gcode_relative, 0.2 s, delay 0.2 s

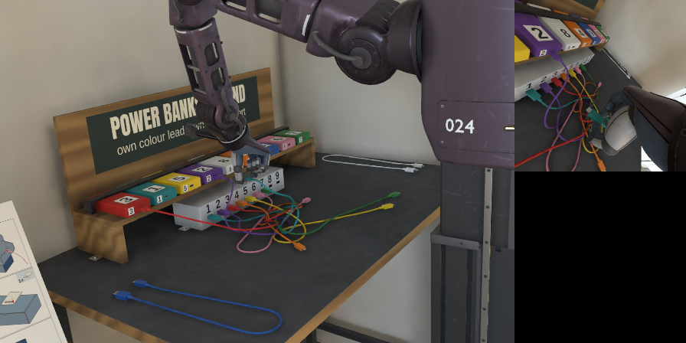R -69 -523 967, 0 0 -100, -100 -5 0, 2, tips 17 28 91, 15 47 91, 5 38 52, -9 36 47, -18 35 43. Base. Camera 798 168 1322, -76 -58 -29, -59 80 -9

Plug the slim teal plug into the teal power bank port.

G91 G1 X-0.7 Y-0.1 Z-0.1 A0.0 B0.0 C0.0 S0.0
M100 (base) 12.0 -0.9 0.0
